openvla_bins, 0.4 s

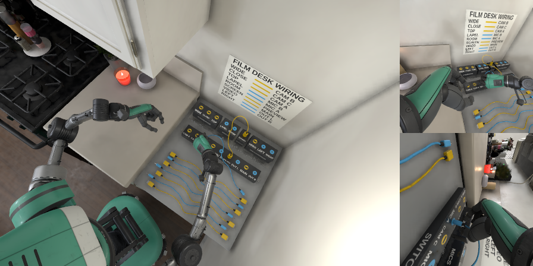R 28 34 1019, 34 -34 88, -84 -52 13, 8, tips 15 31 125, 15 63 125, 6 44 74, -10 40 65, -21 38 58. L -170 -31 819, 48 63 61, -54 76 -35, 15, tips 15 -26 124, 15 -68 125, 6 -43 74, -10 -40 66, -22 -39 60. Base. Camera 1028, 8 -35 -93

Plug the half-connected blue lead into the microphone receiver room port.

125 131 124 128 128 128 26 128 128 128 127 126 128 128 128 128 128 128 128 128 129 129 128 128 128 128 128 128 42 128 128 128 128 128 128 128 128 128 128 128 128 128 128 128 128 128 128
